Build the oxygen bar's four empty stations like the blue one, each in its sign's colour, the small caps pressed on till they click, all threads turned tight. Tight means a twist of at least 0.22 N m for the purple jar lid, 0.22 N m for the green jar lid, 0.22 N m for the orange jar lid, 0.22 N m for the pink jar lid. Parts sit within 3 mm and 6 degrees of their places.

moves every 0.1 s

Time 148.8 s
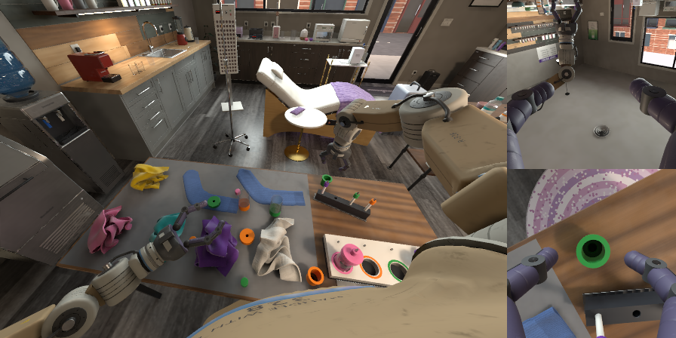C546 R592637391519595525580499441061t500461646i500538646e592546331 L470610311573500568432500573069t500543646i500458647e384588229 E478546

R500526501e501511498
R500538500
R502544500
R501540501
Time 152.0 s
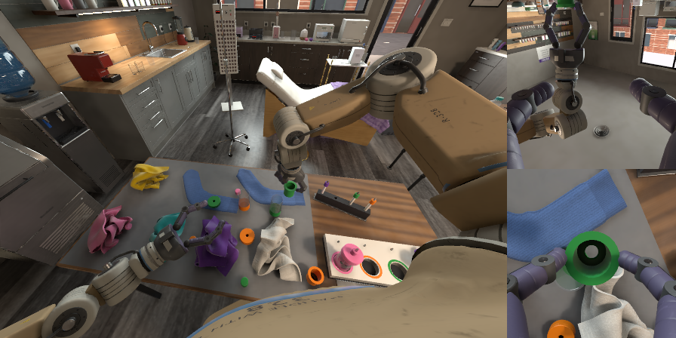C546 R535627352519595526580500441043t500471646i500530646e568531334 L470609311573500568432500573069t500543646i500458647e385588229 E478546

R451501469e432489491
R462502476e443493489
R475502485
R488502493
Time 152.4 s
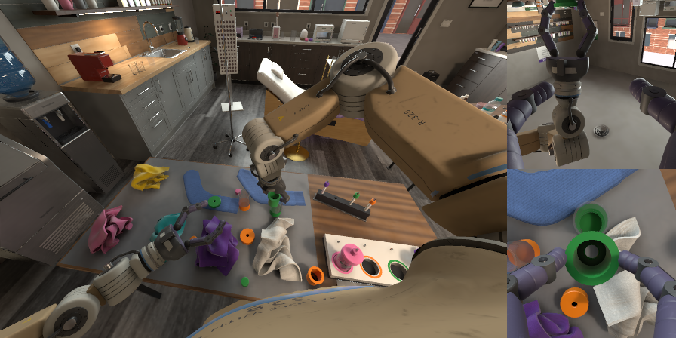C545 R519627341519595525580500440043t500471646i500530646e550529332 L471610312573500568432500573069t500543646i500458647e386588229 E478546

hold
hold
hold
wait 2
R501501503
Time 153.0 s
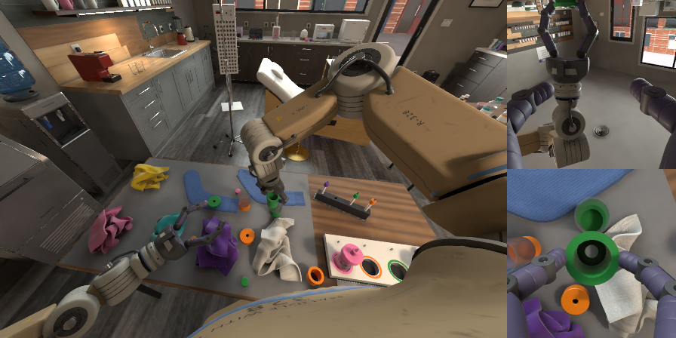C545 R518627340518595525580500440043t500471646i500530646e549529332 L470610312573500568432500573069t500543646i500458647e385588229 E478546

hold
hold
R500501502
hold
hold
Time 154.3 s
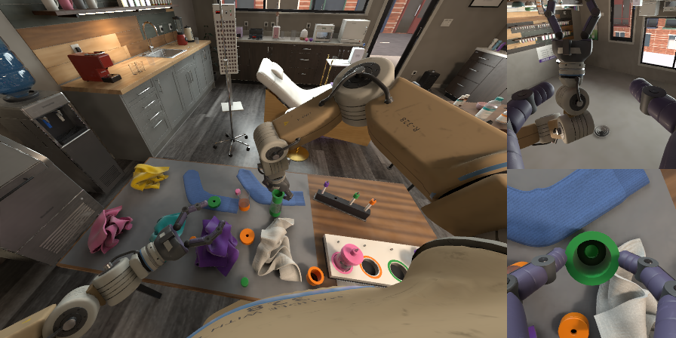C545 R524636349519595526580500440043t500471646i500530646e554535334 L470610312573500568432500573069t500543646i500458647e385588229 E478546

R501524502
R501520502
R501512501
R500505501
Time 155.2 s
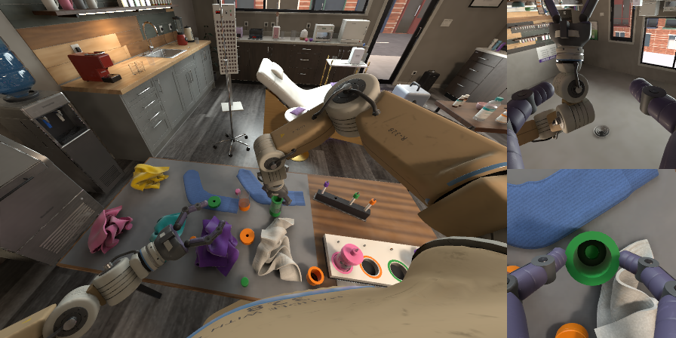C545 R524643349519595526580501440045t500470646i500531646e552541334 L470610312573500568432500573069t500543646i500458647e385588229 E478546

Rt500497500i500503500
Rt500495500i500505500
Rt500493500i500505500
Rt500495500
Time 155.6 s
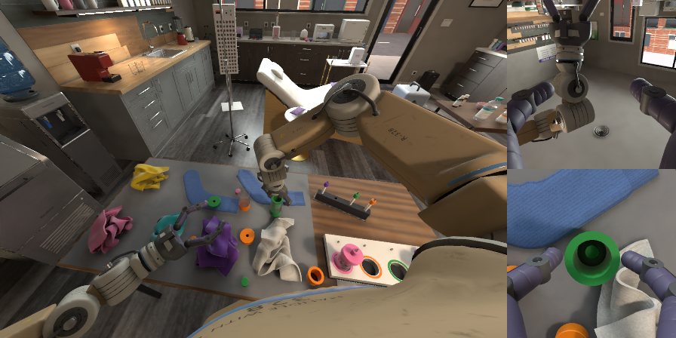C546 R524643349519595526580501440055t500464646i500536646e553541334 L470610312573500568432500573069t500543646i500458647e385588229 E478546

R501502502i500502500
R501503502
R501507502499500500500
R501511502
R500513502499500500500e488510497
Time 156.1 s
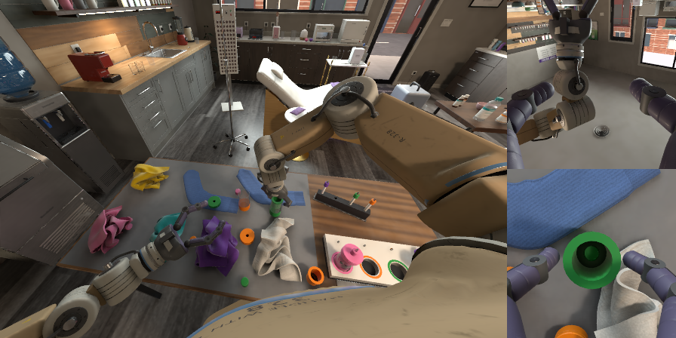C545 R525645349519595525580500440058t500463646i500537646e552542334 L470610312573500568432500573069t500543646i500458647e385588229 E478546

R500512502t500505500i500495500e492512498
R501508501
Rt500505500
R500501502t500505500i500495500
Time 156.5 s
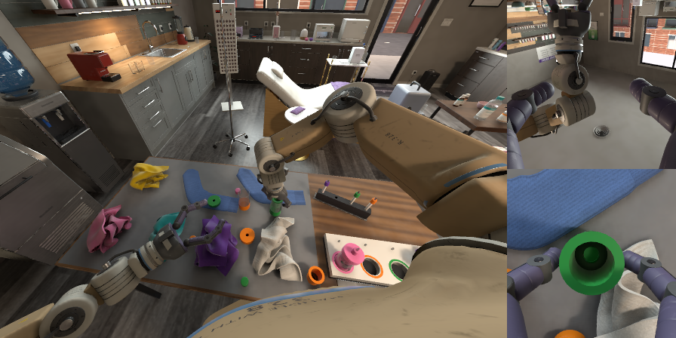C546 R524646349519595525580500440050t500467646i500533646e553544334 L470608312573500568432500573069t500543646i500458647e385588229 E478546

Rt500505500i500495500
Rt500501500i500499500
Rt500507498i500488497
Rt500515495i500476493
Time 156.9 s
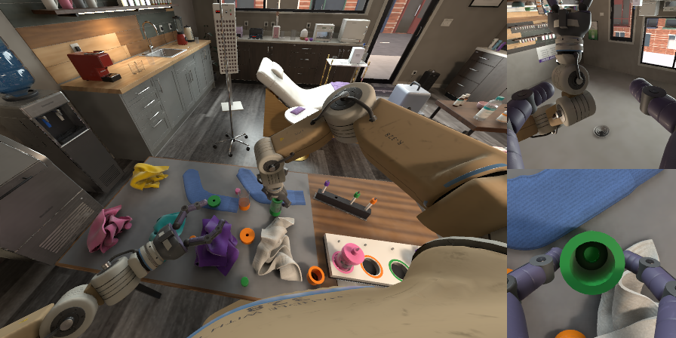C545 R524646349519595525580500440046t500469646i500532646e553545334 L470608312573500568432500573069t500543646i500458647e385588229 E478546

Rt500521493i500469489
hold
Rt500521494i500469489
hold
hold
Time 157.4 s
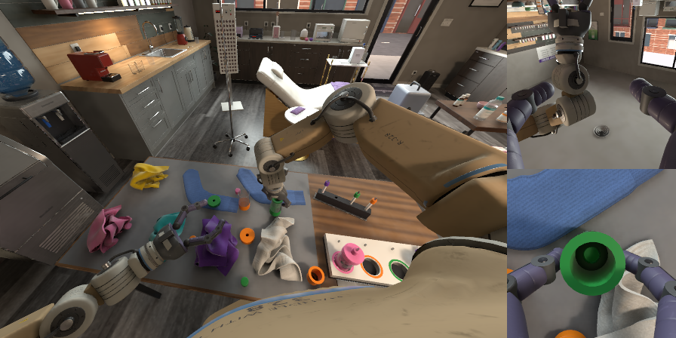C546 R524647349519595525580500440043t500471645i500530646e553545334 L470608312573500568432500573069t500543646i500458647e385588229 E478546

R499491501
R497479500
R490466497
R481457493
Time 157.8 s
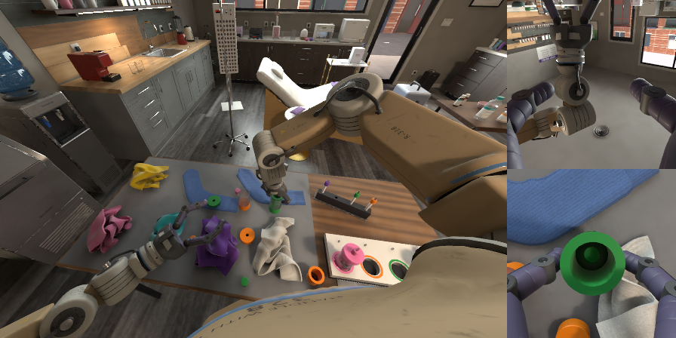C546 R522638348518595525580500440043t500471645i500530646e553539334 L470608311573500568432500573069t500543646i500458647e385588229 E478546

R473451490e465457486
R470450488e459449479 L502501503
R469450487e458450473 L510501510
R469451487e460456469 L520502519
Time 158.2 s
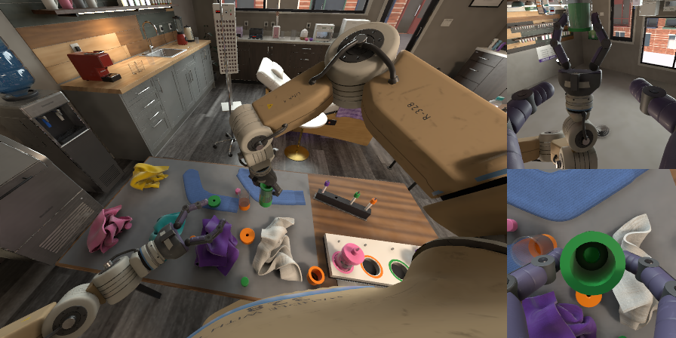C545 R512620343518595526580500440043t500471645i500530646e544521328 L471608312573500568432500573069t500543646i500458647e386589231 E478546

R471454488e464463468 L530503530
R473460489e466467466 L537502536
R479468492e470474469 L541502540499501500500
R487479495499500499500 L538502538
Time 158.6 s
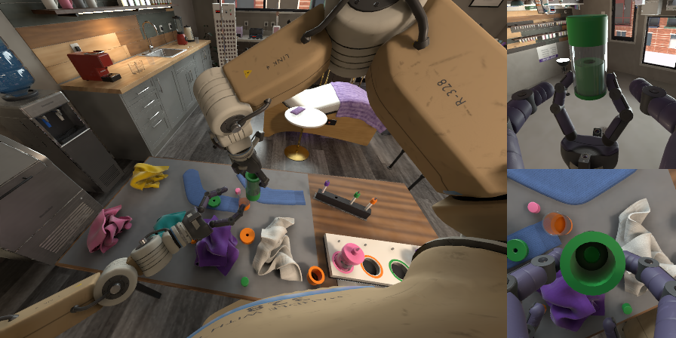C545 R500601337519595525580500440043t500471645i500530646e535507318 L484608324574500568432500574069t500543646i500458647e398592244 E478546

R493490498 L532503532
L523502523
L512502513
hold
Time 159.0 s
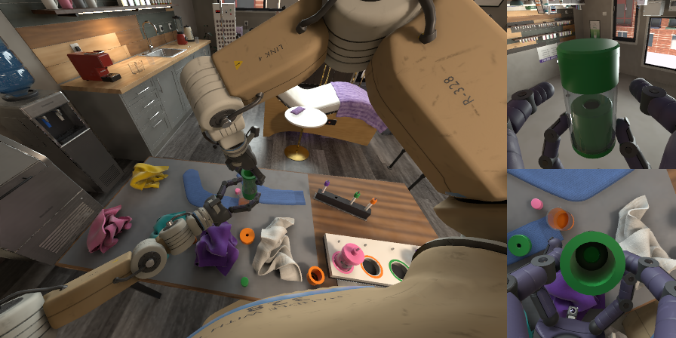C546 R497597336520595525580499440043t500471645i500530646e533505316 L495609335574500567433500574069t500543646i500458647e409593252 E478546

hold
hold
hold
hold
L501503502
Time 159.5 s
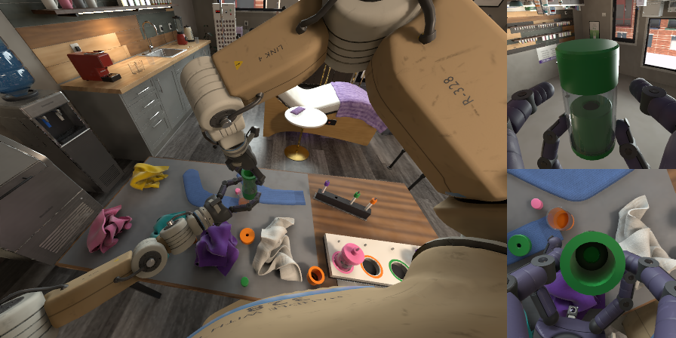C546 R497597336520595525580499440043t500471645i500530646e534505316 L496609335574500567433500574069t500543646i500458647e409593252 E478546

R502501502
R502501502
L500502503
hold
hold
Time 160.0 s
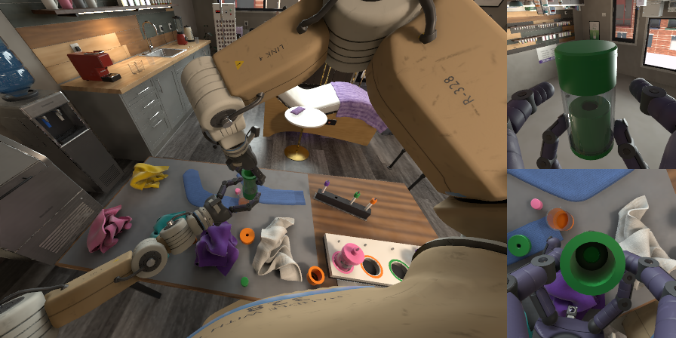C546 R497597336520595525580499440043t500471645i500530646e534505316 L496609335574500567433500574069t500543646i500458647e409593252 E478546

L502501502t500497500i500504500
L504501503500500499500t500489499i500516498
Lt500495500i500505500
Lt500495500i500505500
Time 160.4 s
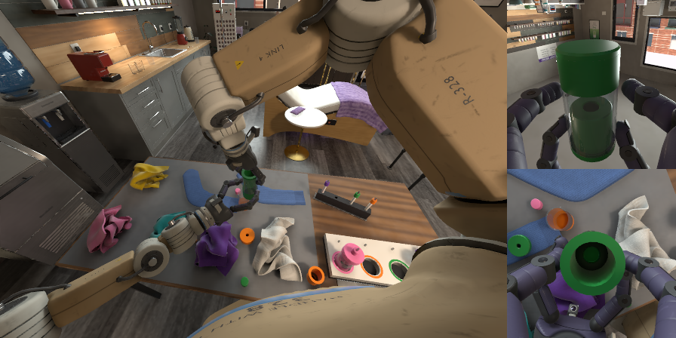C546 R497597336520595525580499440043t500471645i500530646e534505316 L496609336574499567433501574052t500536645i500467646e410594252 E478546

Lt500496501i500504501
Li500505500
Lt500496500i500505500
Lt500495500i500499500
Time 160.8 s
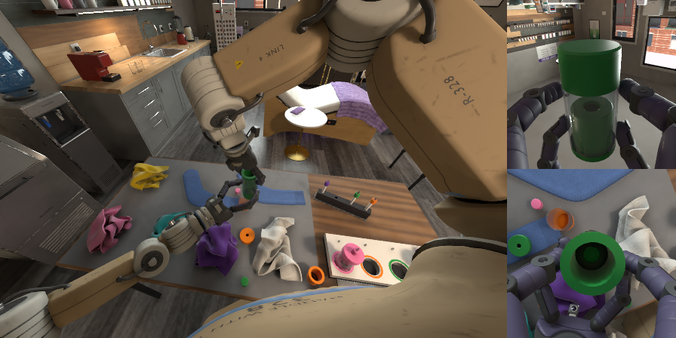C546 R497597336519595525580499440043t500471645i500530646e534505316 L496609336574499567433501574047t500532646i500468647e410594252 E478546

Lt500498500i500503500
Lt500487497i500520495
Lt500477492i500536486
Lt500471488i500544480
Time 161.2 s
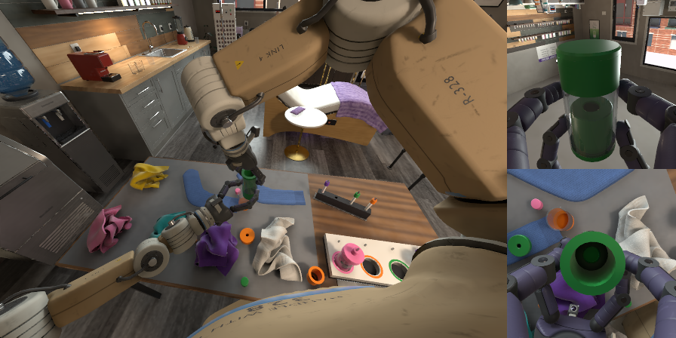C546 R497597336519595525580499440043t500471645i500530646e534505316 L496609336574499567433501574043t500529646i500470646e410594252 E478546

Lt500472489i500542481
Lt500471489i500543481
Li500543480
hold
Rt500516496i500476493
Rt500505499i500491499
Rt500499500i500501500
Rt500497500i500503500
Rt500495500i500505500
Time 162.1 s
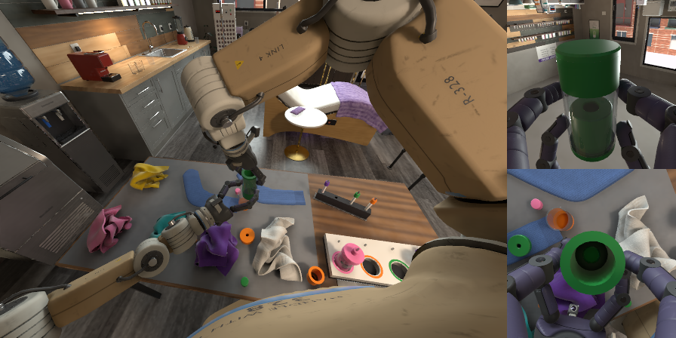C546 R497597336520595525580499440049t500468646i500533646e534505316 L496609336574499567433501574042t500529645i500470646e410594252 E478546

Rt500492500i500507500
Rt500494500i500505500
hold
R501500502
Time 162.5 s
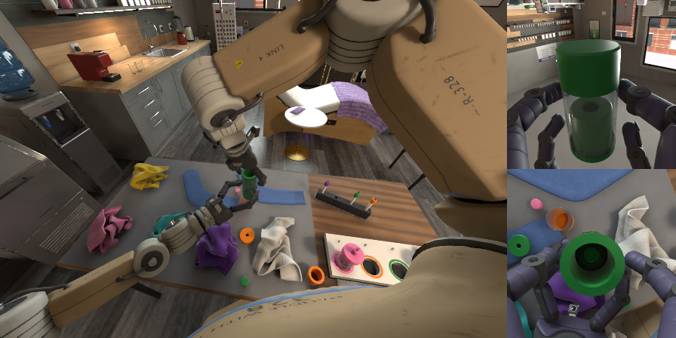C546 R497597336520595525580499440060t500461646i500538646e534505316 L496609336574499567433501574042t500529645i500470646e410594252 E478546

R502490502
R503480504500499500500t500495500i500505500
R507482514497494500500e500485489
R512493526493487500500
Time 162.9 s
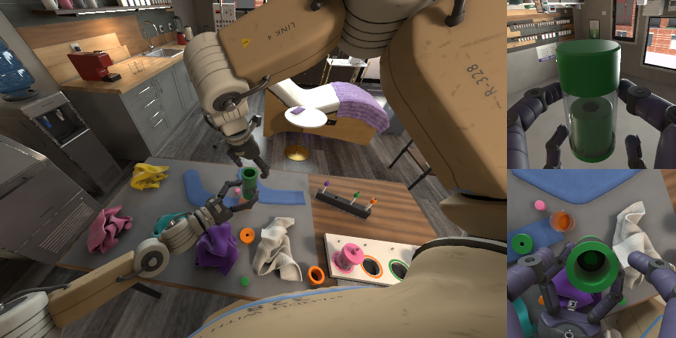C545 R499590339518596523584497445068t500457646i500542646e537501315 L496609336574499567433501574042t500529645i500470646e410594252 E478546

R519516536491481501500
R523538540490477501500e513525522
R530551533490476502500e521537529
R536554521490475502500e531540529
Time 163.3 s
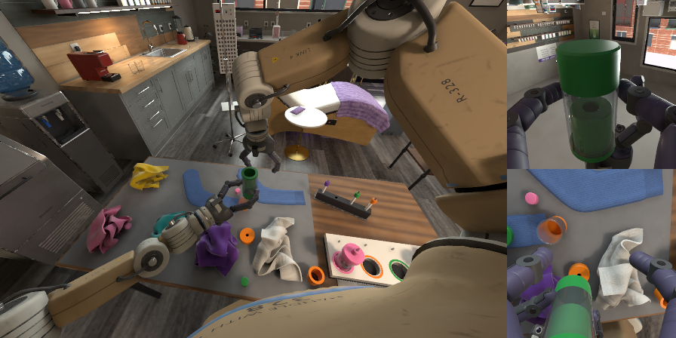C546 R509605352511599513597493476070t500457646i500543646e547510324 L496609336574499567433501574042t500529645i500470646e410593252 E478546

R543554510490475503500e540540526
R545550502492476504500e539532517
R545547497493477504500e540530511
R542543494494479504500e536529507
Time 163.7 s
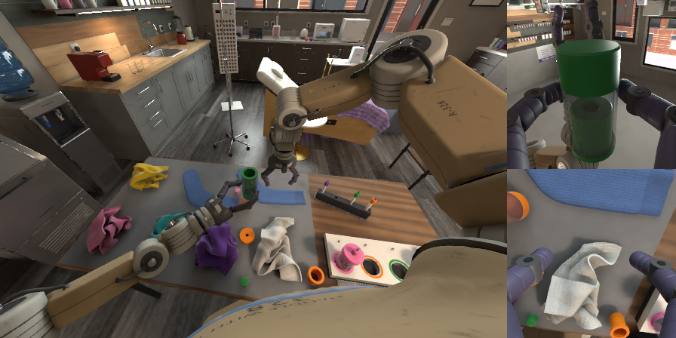C546 R527625352503600504599497510070t500457646i500543646e566525333 L496609335574499567433501574042t500529645i500470646e409594252 E478546

R532533495495485503500e526520503
R521522497497490502500e514513501
R511512498498495501500
L500501502
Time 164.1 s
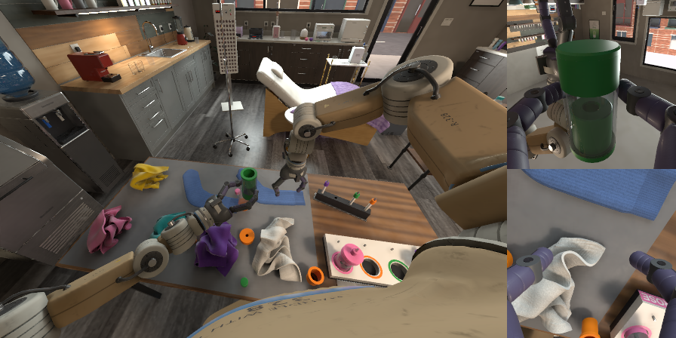C546 R534633350500600500597500522070t500457646i500543646e577534334 L496609335574499567433501574042t500529645i500470646e409594252 E478546

hold
R501502502500500500500
hold
hold
R500501502 B503505500
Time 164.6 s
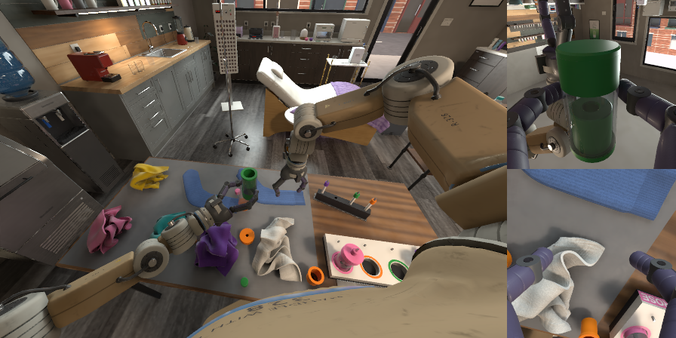C546 R534634350500600500597500523070t500457646i500543646e577534334 L496609335574499567433501574042t500529645i500470646e409594252 E478546

B508514500
B514525501
B519534501
B524543501
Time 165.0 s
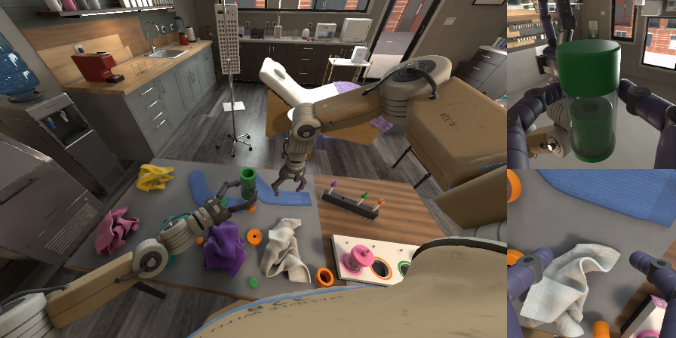C546 R533633350500600500597500523070t500457646i500543646e575534334 L495609336574499567433501574042t500529645i500470646e407594252 E478546

B528550501
B531555502
B533559502
B534560502
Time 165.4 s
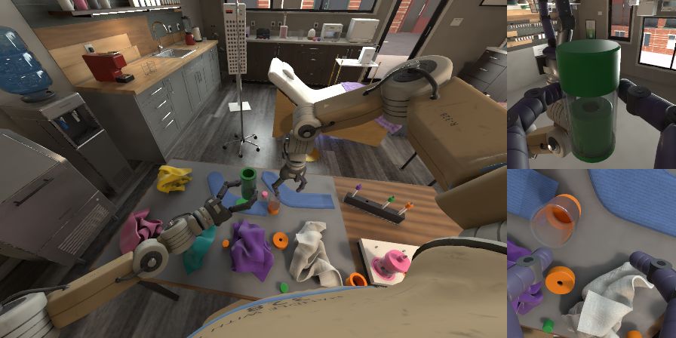C546 R533634349500600500597500523070t500457646i500543646e576533333 L495609335574500567433501574042t500529645i500470646e408593251 E478546

B534558501
B532556501
B529553502
B525546502
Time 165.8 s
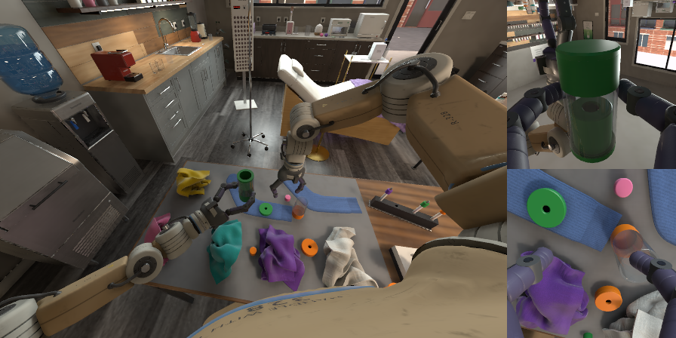C546 R531634345500600500597500523070t500457646i500543646e569532329 L492610331574500567433501574042t500529645i500470646e400593244 E478546

B522539501
B517530501
B510519501
B505509500
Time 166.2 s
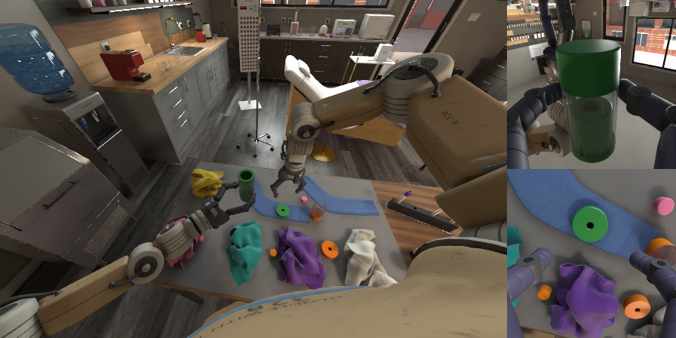C546 R532634346500600500597500523070t500457646i500543646e574532329 L493609331574499567433501574042t500529645i500470646e404593244 E478546

hold
hold
hold
hold
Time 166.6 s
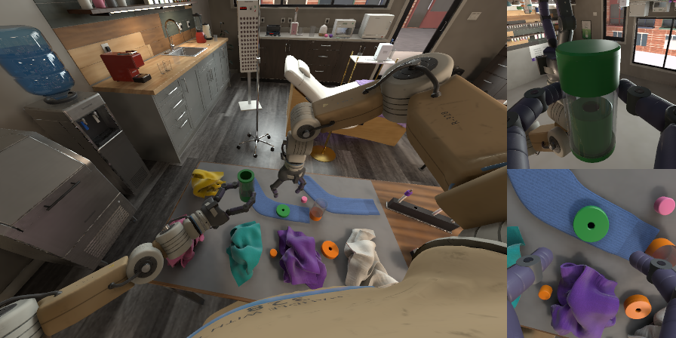C546 R531634346500600500597500523070t500457646i500543646e572532329 L492609332574500567433501574042t500529645i500470646e402593245 E478546

hold
hold
hold
R500506498
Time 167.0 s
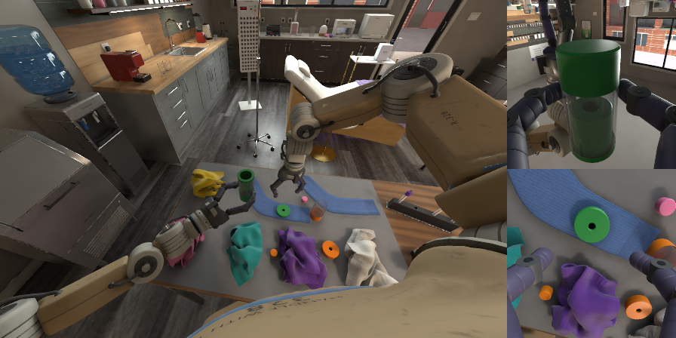C546 R531634346500600500597500523070t500457646i500543646e572532329 L493609332574500567433501574042t500529645i500470646e403593245 E478546

R500515497
R501524496
R501527496
R501524497e498525501
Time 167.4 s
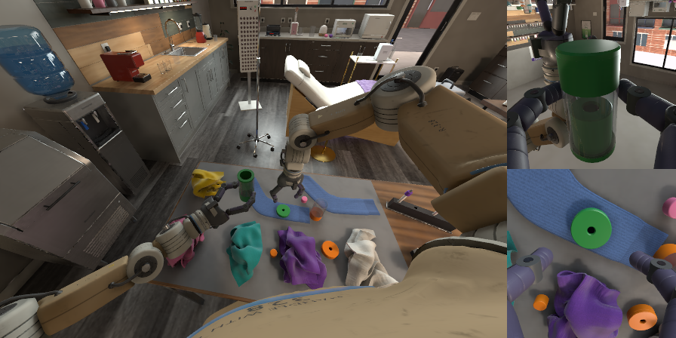C546 R531643345500600500597500523070t500457646i500543646e571538330 L493609332574500567433501574042t500529645i500470646e403593245 E478546

R500517497
R501508497
R500501498
hold
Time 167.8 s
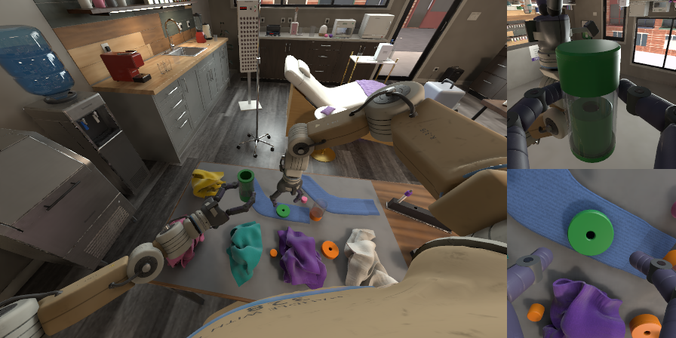C546 R531648345500600500597500523070t500457646i500543646e571544330 L493610332574500567433501574042t500529645i500470646e403593245 E478546

R499498499
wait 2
R499498498
R499497496
R498496495
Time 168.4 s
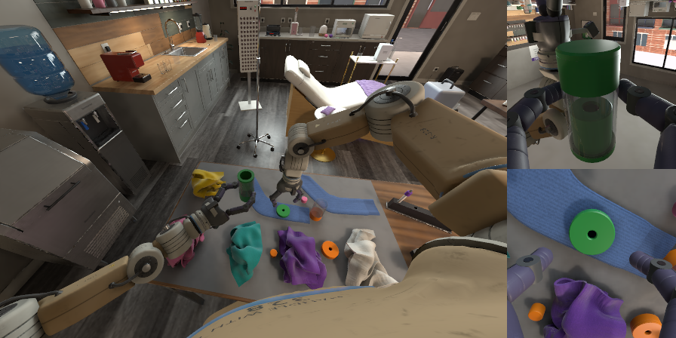C546 R531648344500600500597500523070t500457646i500543646e571543330 L493610332574500567433501574042t500529645i500470646e403593245 E478546

R498496496
hold
hold
R500508499
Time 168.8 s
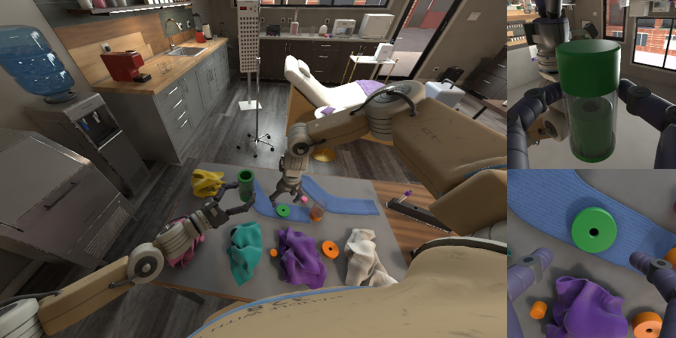C546 R531647344500600500597500523070t500457646i500543646e571543330 L493610332574500567433501574042t500529645i500470646e403593245 E478546

R501519500
R501528501
R501531501e494528497
R500528499
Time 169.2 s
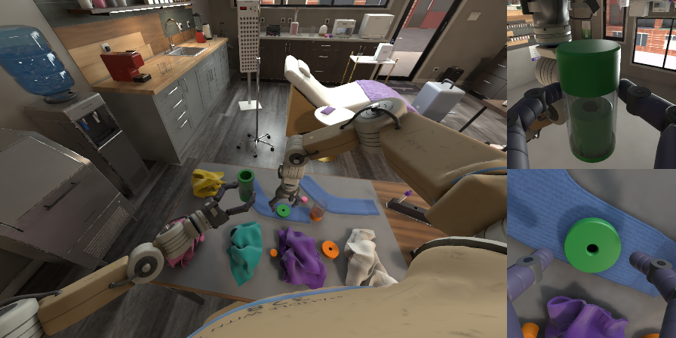C546 R531660345500600499597500522070t500457646i500543646e569551329 L493610332574500567433501574042t500529645i500470646e403593245 E478546

R500521498t500505500i500495500
R500510499
Rt500505500i500495500
Rt500505500i500495500
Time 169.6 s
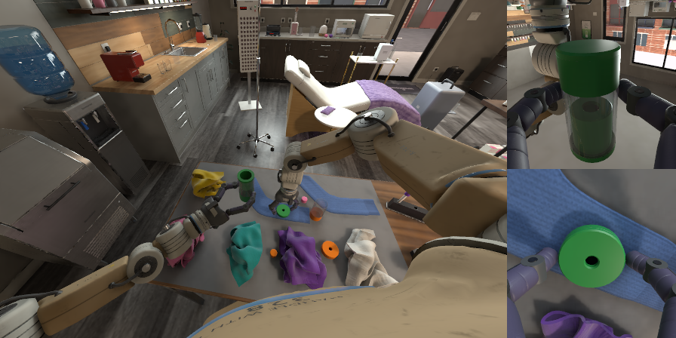C546 R531664345500600500597500523060t500462646i500538646e567556329 L493610332574500567433501574042t500529645i500470646e403593245 E478546

Rt500505500i500495500
Rt500505500i500495500
Rt500501500i500499500
Rt500508499i500487498
Rt500516496i500475494
Rt500522494i500468490
Ri500469491
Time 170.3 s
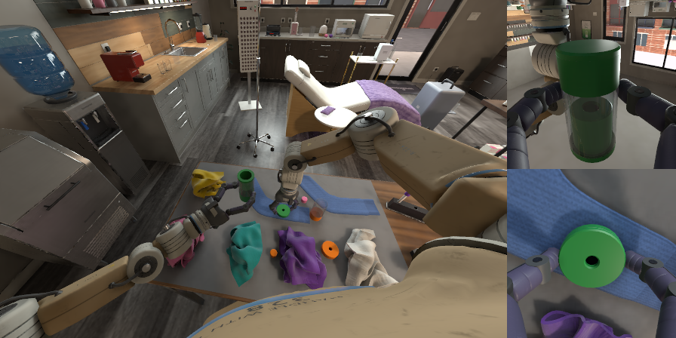C546 R531664345500600500597500523052t500466646i500534646e567556329 L493610332574500567433501574042t500529645i500470646e403593245 E478546

Rt500522494i500468490
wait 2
R500487498
R500473498
R499457499
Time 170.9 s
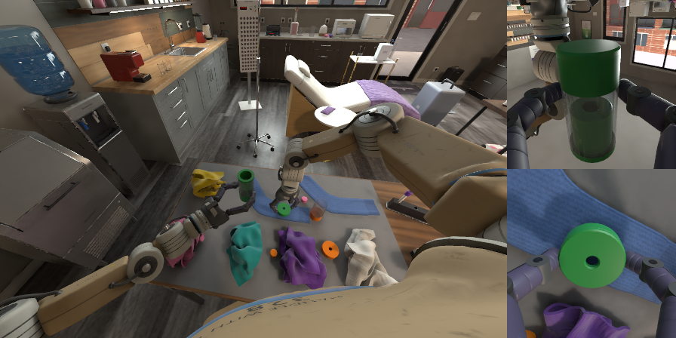C546 R531661345500600500597500523052t500466645i500534646e569553329 L493610332574500567433501574042t500529645i500470646e403593245 E478546

R499444499
R499437498
R497433497499498500500
R493433496499495499500
